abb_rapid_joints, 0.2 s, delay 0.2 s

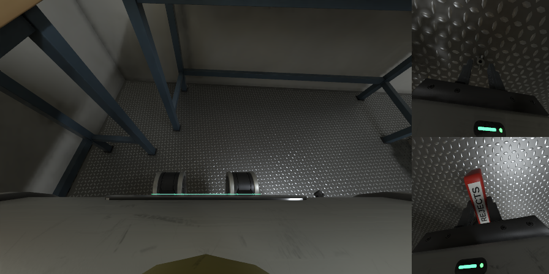R joints -45 35 -3 99 28 -50 -135, 100 -366 185, 0 0 -100, -58 -82 0, 29. L joints -23 21 -6 48 39 -27 -62, 67 379 40, 0 0 -100, 65 76 0, 34. Torso joints 23. Base. Head 0 62. Camera 104 0 877, 47 0 -88, 0 -100 0
T_ROB_R: MoveAbsJ [-45.4,34.9,-2.9,98.6,28.5,-50.3,-135.4], vmax, fine, tool0;
T_ROB_R: g_MoveTo 29.2;
T_ROB_L: MoveAbsJ [-22.8,20.7,-5.9,48.0,39.0,-27.2,-62.0], vmax, fine, tool0;
T_ROB_L: g_MoveTo 34.0;
Set_torso [23.0];
Set_base [0.0,0.0,0.0];
Set_head [0.0,62.0];

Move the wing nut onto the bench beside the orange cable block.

T_ROB_R: MoveAbsJ [-45.4,34.9,-2.8,98.7,28.5,-50.3,-135.4], vmax, fine, tool0;
T_ROB_R: g_MoveTo 0.0;
T_ROB_L: MoveAbsJ [-21.5,20.5,-6.4,45.4,40.5,-26.1,-63.5], vmax, fine, tool0;
